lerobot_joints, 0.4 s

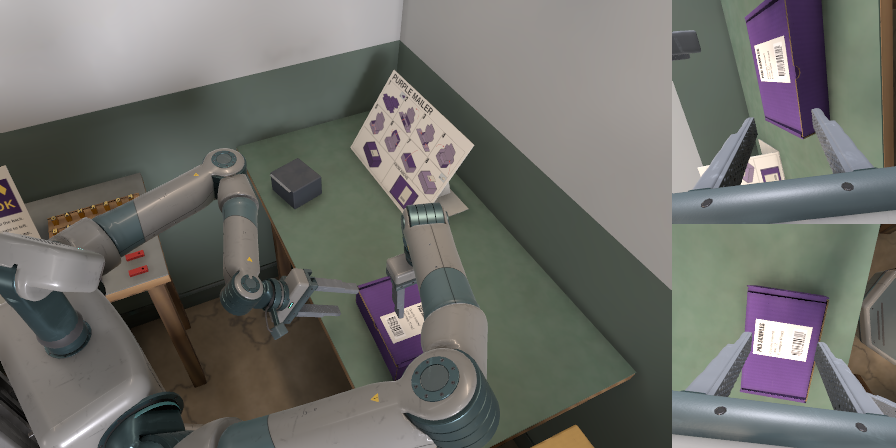R joints 125 37 -121 98 -68 78 -17, 631 -239 212, 8 -3 -100, -93 35 -8, 80. L joints 88 10 -96 133 28 -99 10, 549 -91 142, 79 -29 -54, -50 19 -84, 70. Torso joints 610. Base. Camera 109 -580 1118, 44 51 -74, 75 -66 -1
{"right_j1.pos": 125.2, "right_j2.pos": 36.5, "right_j3.pos": -120.6, "right_j4.pos": 97.9, "right_j5.pos": -68.1, "right_j6.pos": 77.9, "right_j7.pos": -17.4, "right_grip.pos": 62, "left_j1.pos": 87.9, "left_j2.pos": 10.3, "left_j3.pos": -96.1, "left_j4.pos": 133.2, "left_j5.pos": 27.6, "left_j6.pos": -99.1, "left_j7.pos": 9.5, "left_grip.pos": 55, "t1.pos": 610.1, "forward.pos": 0.0, "left.pos": 0.0, "turn_left.pos": 0.0}

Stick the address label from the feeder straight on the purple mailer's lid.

{"done": true}
